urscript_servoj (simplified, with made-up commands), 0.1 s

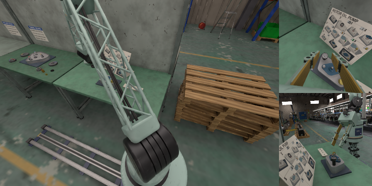R joints 34 48 103 -117 21 -39, 774 -641 212, 30 -60 -74, -90 -44 -1, 57. Torso joints 228. Base. Camera 10 136 859, 27 -64 -72, -92 -38 0
servoj([0.5991, 0.8435, 1.8037, -2.0352, 0.3739, -0.6771])
rq_move(172)
set_torso([0.228])
set_base([0.000, 0.000, 0.0000])

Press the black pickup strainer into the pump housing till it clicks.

servoj([0.5929, 0.8202, 1.8121, -1.9702, 0.3705, -0.7377])
